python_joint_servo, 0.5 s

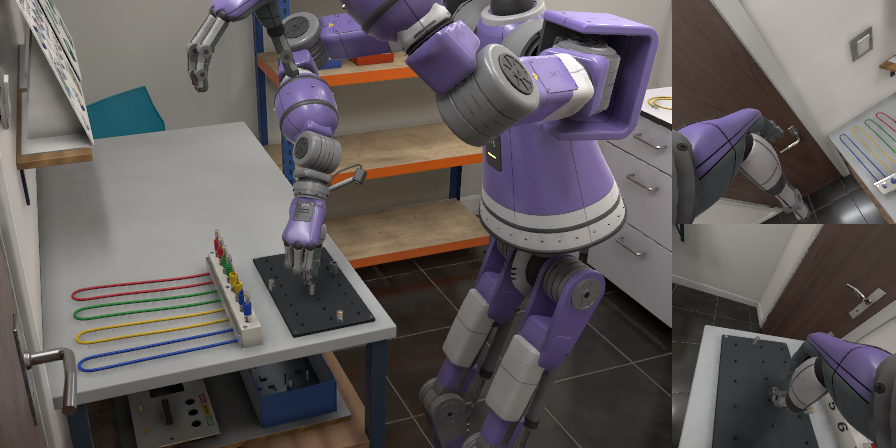R joints 93 41 -117 116 36 -35 50, 379 -36 40, -1 -1 -100, 59 81 -1, 8, tips 15 31 124, 15 63 125, 6 44 74, -10 40 66. L joints 110 37 -48 85 63 -108 35, 536 209 496, 0 0 -100, -100 0 0, 96, tips 15 12 123, 21 -106 124, 4 -106 125, -13 -107 122. Torso joints 515. Base. Camera 765 1156 773, -31 -84 -45, -94 35 -1
right.servo_j([1.623, 0.710, -2.050, 2.022, 0.629, -0.605, 0.868])
right.gripper.move(0.008)
right.move_thumb(0.015, 0.031, 0.124)
right.move_index(0.015, 0.063, 0.125)
right.move_middle(0.006, 0.044, 0.074)
right.move_ring(-0.010, 0.040, 0.066)
left.servo_j([1.919, 0.640, -0.841, 1.478, 1.099, -1.888, 0.608])
left.gripper.move(0.096)
left.move_thumb(0.015, 0.012, 0.123)
left.move_index(0.021, -0.106, 0.124)
left.move_middle(0.004, -0.106, 0.125)
left.move_ring(-0.013, -0.107, 0.122)
torso.move(0.515)
base.move(0.000, 0.000, 0.000)

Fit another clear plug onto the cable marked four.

right.servo_j([1.401, 0.651, -1.808, 2.150, 0.373, -1.281, 1.529])
right.move_thumb(0.015, 0.030, 0.124)
right.move_index(0.016, 0.063, 0.125)
right.move_ring(-0.010, 0.040, 0.065)
